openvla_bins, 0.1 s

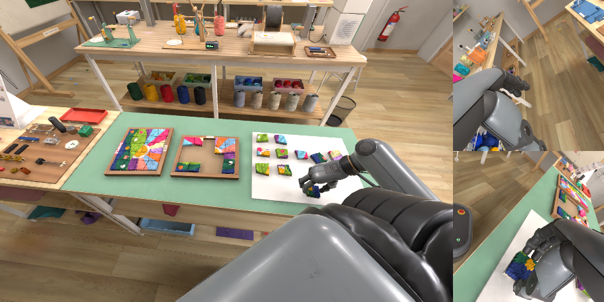R 319 140 628, 1 64 77, -99 -7 7, 42, tips 16 17 124, 26 75 124, 6 75 125, -13 40 60. L -633 171 279, 0 64 77, 99 -11 10, 96, tips 17 13 122, 29 -106 123, 6 -107 125, -18 -107 121. Base. Head -31 50. Camera 632, 0 -64 -77

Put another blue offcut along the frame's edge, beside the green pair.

112 121 133 128 139 140 72 128 128 128 128 128 128 128 128 128 128 128 128 128 128 128 128 128 128 255 128 128 128 128 128 128 128 128 128 128 128 128 128 128 128 128 128
